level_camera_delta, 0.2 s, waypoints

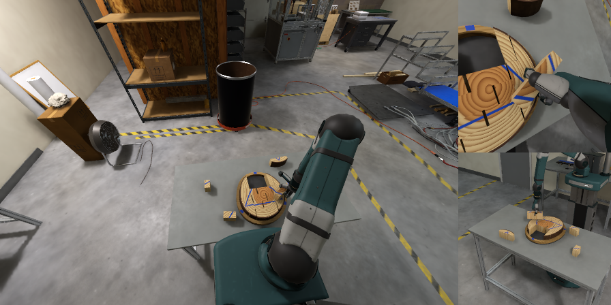R 305 859 385, -48 80 -37, 64 60 48, 0, tips 67 81 80, 22 52 76, 5 52 79. Base. Camera 976, 0 76 65, 100 0 0

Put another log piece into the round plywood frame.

R501499514500452500500t489505498i500500500m500500500 B500500500
